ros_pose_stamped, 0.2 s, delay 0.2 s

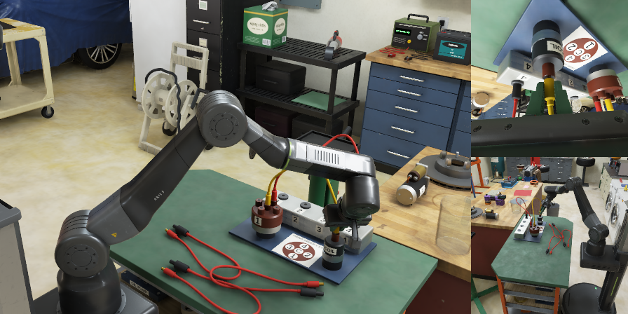R 593 -373 141, 45 44 -78, -70 71 0, 14. Base. Camera -503 -879 904, 71 56 -43, 63 -78 2
pose: {position: {x: 0.5933, y: -0.3726, z: 0.1409}, orientation: {x: -0.359, y: 0.871, z: 0.125, w: 0.310}}
gripper: {position: 0.0142}
base: {forward: 0.0000, left: 0.0000, turn_left: 0.000}

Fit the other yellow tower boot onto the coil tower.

pose: {position: {x: 0.5938, y: -0.3724, z: 0.1327}, orientation: {x: -0.360, y: 0.873, z: 0.124, w: 0.304}}
gripper: {position: 0.0002}
